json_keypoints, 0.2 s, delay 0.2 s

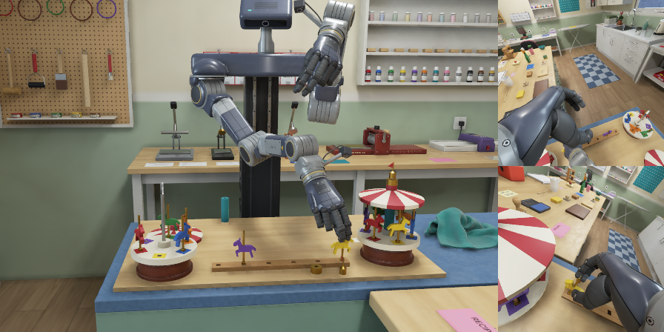R 696 99 91, 5 28 -96, 100 3 5, 22, tips 15 28 124, 24 66 126, 7 65 125, -10 40 66, -21 39 60. L 666 -4 434, 0 -50 -87, -100 0 0, 47, tips 15 -16 125, 24 -78 125, 7 -78 125, -10 -41 66, -21 -39 60. Base. Camera 1675 -220 470, -97 10 -21, 10 100 1
{"right": {"points": [690.1, 65.0, 206.5, 674.3, 98.0, 90.2, 716.7, 99.1, 92.5], "thumb": [15.2, 28.1, 124.3], "index": [23.6, 65.8, 125.6], "middle": [6.8, 65.3, 125.2], "ring": [-9.8, 40.5, 66.3], "little": [-21.1, 39.4, 59.8]}, "left": {"points": [666.1, 55.6, 537.8, 633.0, -4.5, 433.8, 699.8, -4.2, 433.8], "thumb": [15.1, -16.2, 124.6], "index": [23.6, -77.9, 125.5], "middle": [6.8, -78.2, 125.4], "ring": [-9.5, -40.7, 66.1], "little": [-21.3, -39.5, 60.0]}, "base": [0.0, 0.0, 0.000]}

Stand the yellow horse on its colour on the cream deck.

{"right": {"points": [690.4, 63.5, 199.5, 674.4, 96.5, 83.3, 717.1, 97.6, 85.6], "index": [23.5, 65.9, 125.6], "middle": [6.9, 65.0, 125.2], "ring": [-9.9, 40.6, 66.4], "little": [-21.6, 39.3, 59.3]}, "left": {"points": [666.1, 55.6, 537.8, 632.7, -4.5, 433.9, 699.9, -4.2, 433.8], "thumb": [15.2, -15.9, 124.6], "index": [23.6, -77.6, 125.6], "middle": [6.8, -78.4, 125.4], "ring": [-9.9, -40.4, 65.9], "little": [-21.1, -39.5, 60.1]}, "base": [-0.2, -0.2, 0.000]}
